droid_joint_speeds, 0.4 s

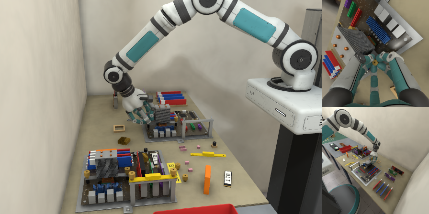R joints 15 53 81 -16 74 7, 533 -197 850, -51 -14 -85, 85 -26 -47, 11, tips 0 -14 148, 14 -4 145, 6 12 142, -10 7 146, -12 -6 148. Torso joints 673. Base. Camera 681 845 1332, -18 -91 -38, -98 19 1

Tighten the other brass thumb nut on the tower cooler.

[0.00, 0.01, -0.01, 0.01, 0.01, 2.00, 1.00, 0.000, 0.004, -0.002, 0.005, -0.007, 0.006, 0.002, 0.004, 0.003, 0.007, -0.001, -0.003, 0.005, 0.001, -0.002, 0.000, 0.000, 0.000, 0.000]
